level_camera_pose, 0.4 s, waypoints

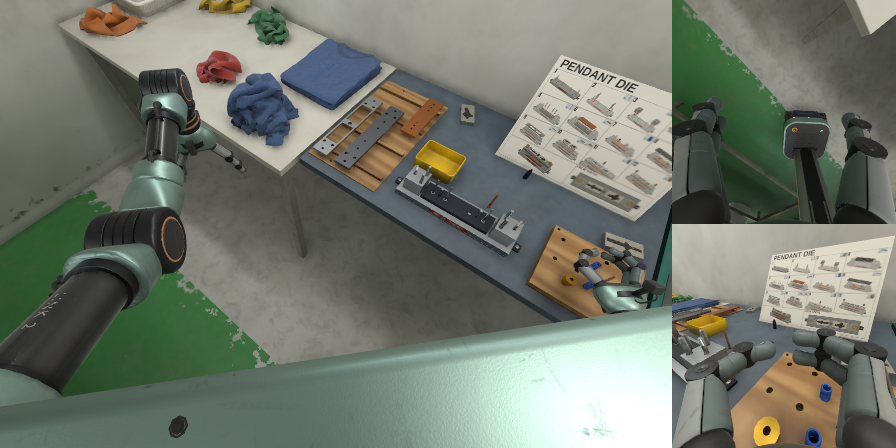R 600 611 286, 12 4 99, 99 0 -12, 15, tips 0 -17 129, 12 16 130, -12 16 130. L -319 590 498, 0 100 0, 99 0 14, 126, tips 0 75 145, 12 -74 147, -12 -74 147. Base. Camera 736, 0 87 50, 100 0 0
R650653322512504599599500488015t500500500i500500500m500500500 L420647375500600500599500514126t500500500i500500500m500500500 B500500500

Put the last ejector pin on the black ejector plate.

R665659311517504598598500483015 B501500500
